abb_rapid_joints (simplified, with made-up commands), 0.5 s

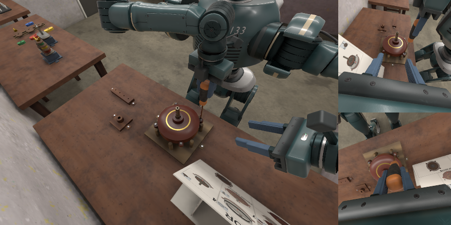R joints 111 3 -81 104 -68 94 -71, 291 69 248, 2 0 -100, 9 100 0, 29. L joints 105 83 -93 112 -33 73 -70, 369 235 272, -1 -84 -54, -100 6 -7, 54. Torso joints 378. Base. Camera 604 220 623, -39 -41 -82, -64 77 -8
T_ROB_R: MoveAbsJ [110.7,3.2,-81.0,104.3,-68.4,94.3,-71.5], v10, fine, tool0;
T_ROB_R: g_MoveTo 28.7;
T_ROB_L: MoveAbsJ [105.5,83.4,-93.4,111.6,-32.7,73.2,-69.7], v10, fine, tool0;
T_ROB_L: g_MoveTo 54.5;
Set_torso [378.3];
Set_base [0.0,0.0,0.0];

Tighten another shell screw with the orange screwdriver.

T_ROB_R: MoveAbsJ [103.8,1.9,-75.2,104.3,-73.3,100.4,-131.6], v60, fine, tool0;
T_ROB_R: g_MoveTo 0.3;
T_ROB_L: MoveAbsJ [105.4,83.4,-93.4,111.6,-32.7,73.1,-69.9], v10, fine, tool0;
Set_torso [379.2];
Set_base [-0.1,0.0,0.0];
